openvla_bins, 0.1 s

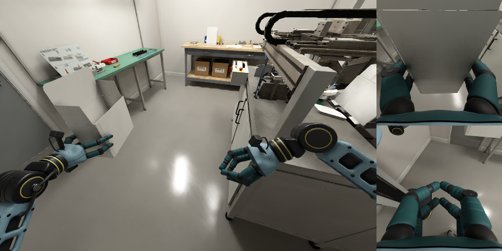R 116 138 387, -79 51 35, -8 -64 76, 0, tips 19 -5 130, 19 8 131, -19 7 130, -19 -7 130. L -361 55 502, 10 -37 92, 99 7 -8, 110, tips 19 64 131, 19 -63 132, -19 -58 132, -19 59 132. Base. Head 0 40. Camera 496, 0 -77 -64

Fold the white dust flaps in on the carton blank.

128 128 128 128 128 128 0 128 128 128 128 128 128 128 128 128 128 128 128 128 128 128 128 128 128 217 128 128 128 128 128 128 128 128 128 128 128 128 140 149 131 128 128
